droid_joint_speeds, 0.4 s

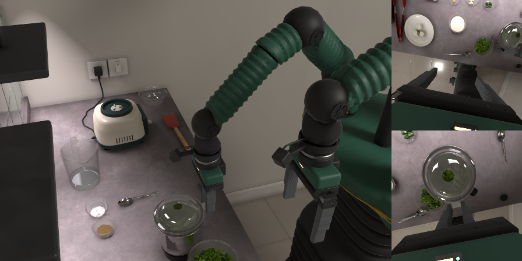R joints -29 43 -14 92 13 48 7, 506 -38 1059, -4 -1 -100, 5 -100 1, 25. L joints -8 0 -11 118 0 62 -3, 387 218 1247, 0 0 -100, 0 -100 0, 110. Torso joints 812. Camera 746 718 1846, -21 -79 -57, -97 26 0

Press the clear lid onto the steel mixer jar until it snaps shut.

[0.01, 0.01, 0.02, -0.01, -0.02, 0.00, 0.02, 1.00, 0.00, 0.00, 0.00, 0.00, 0.00, 0.00, -0.01, 0.00, 0.000]
